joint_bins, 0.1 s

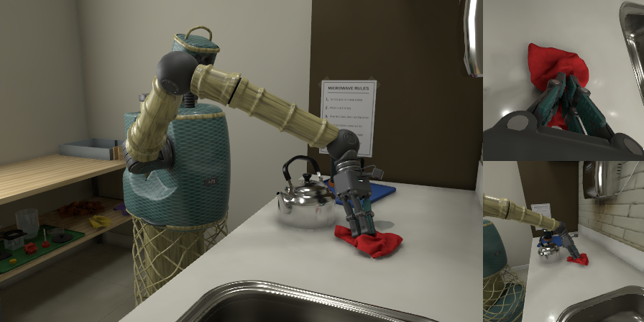R joints 127 9 47 88 -86 -62 -108, 902 0 35, 52 -25 -82, -8 -97 24, 7. Torso joints 475. Camera 1461 -789 407, -79 58 -21, 60 80 0

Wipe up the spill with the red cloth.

128 122 129 126 131 127 130 14 128
